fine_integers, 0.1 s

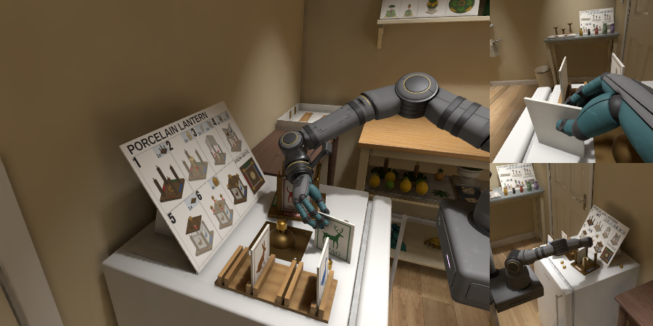R 423 163 83, -74 26 -62, 28 96 6, 8, tips 12 28 104, 18 49 105, 3 49 105. Base. Camera 344 728 459, 39 -83 -40, -91 -41 -3
42279,16297,8348,-2903,-22299,-2233,835,1189,2824,10433,1802,4937,10521,299,4902,10465,0,0,0

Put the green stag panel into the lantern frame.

42287,16316,8370,-2891,-22355,-2263,932,1197,2872,10434,1801,4994,10523,300,5033,10469,1,9,1
